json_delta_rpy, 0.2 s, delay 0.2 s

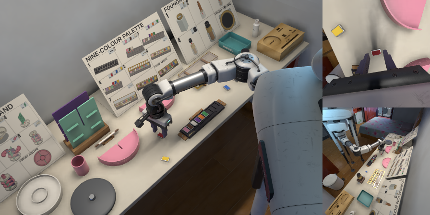R 440 509 815, 0 0 -100, 55 83 0, 39. Base. Camera -369 347 1909, 65 11 -75, 4 -99 -11

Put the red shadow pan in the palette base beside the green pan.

{"arm": {"position": {"x": 0.6, "y": -0.5, "z": -10.2}}}
